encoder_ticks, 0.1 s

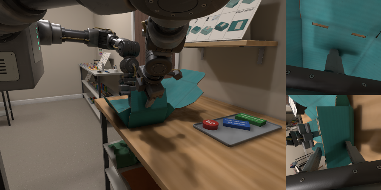R joints 94 54 -108 123 -32 4 -24, 468 -153 127, 14 70 -70, 8 -72 -69, 60. L joints 87 10 -102 94 -70 -3 82, 491 34 16, 0 -13 -99, 100 -3 1, 0. Torso joints 691. Base. Camera 201 -706 297, 41 87 -26, 90 -43 0
3123,2660,818,3445,1684,2090,1775,60,3036,2163,888,3122,1252,2012,2982,0,691,0,0,2048

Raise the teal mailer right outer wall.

3148,2671,839,3472,1674,2082,1786,60,3026,2162,883,3113,1262,2008,2974,0,690,0,0,2048
